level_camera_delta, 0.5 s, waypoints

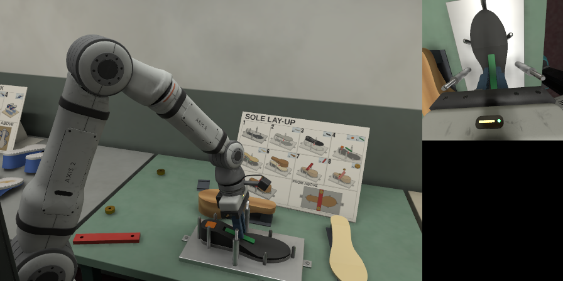R 88 567 755, 20 98 -7, -32 0 -95, 15. Base. Camera 631, 1 38 93, 100 -2 0

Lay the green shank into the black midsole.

R500500500500500500515 B500500500
